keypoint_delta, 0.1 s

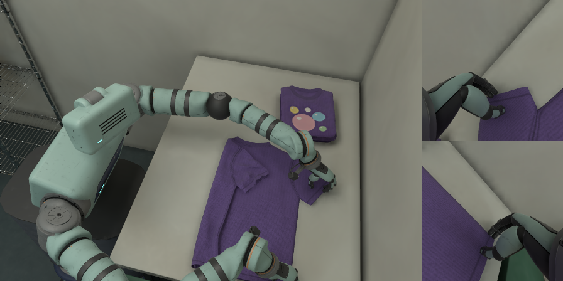R 192 997 302, 0 100 0, 97 0 -25, 29, tips 13 19 105, 18 60 106, 3 61 106. L 346 997 592, 0 100 0, -97 0 25, 29, tips 13 -19 105, 18 -60 106, 4 -61 106. Base. Camera 1018, 0 79 62, 100 0 0

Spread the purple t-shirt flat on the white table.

R500502500496500502505500500t500500499i500500500m500500500 L500503500497500501505500499t500501500i500500500m500500500 B500500500
